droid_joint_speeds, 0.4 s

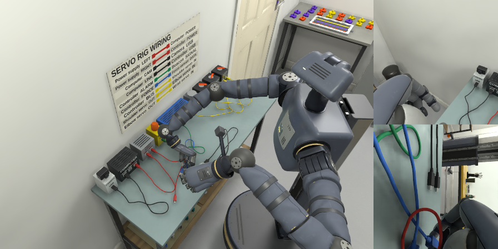R joints 78 10 -110 46 -33 89 4, 512 -1 31, -7 67 -74, -99 -11 0, 2, tips 10 34 124, 16 58 126, 7 45 63, -10 41 57, -22 41 51. L joints 143 71 -117 123 -97 68 -92, 500 262 382, 22 -41 -88, -91 -42 -3, 9, tips 16 -30 124, 15 -64 125, 6 -43 74, -10 -40 66, -22 -39 59. Torso joints 704. Base. Camera 493 768 1172, 3 -68 -73, -100 -4 0

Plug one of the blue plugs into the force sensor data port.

[0.02, 0.01, 0.01, 0.03, 0.00, 0.00, 0.02, 1.00, 0.000, -0.013, 0.008, -0.003, 0.013, 0.008, 0.000, 0.000, 0.000, 0.001, 0.004, -0.002, 0.000, 0.000, 0.000, 0.00, 0.00, 0.00, 0.00, 0.00, 0.00, 0.00, 0.90, 0.000, 0.000, 0.000, 0.000, 0.000, 0.000, 0.000, 0.000, 0.000, 0.000, 0.000, 0.000, 0.000, 0.000, 0.000, 0.000, 0.000, 0.000, 0.000]
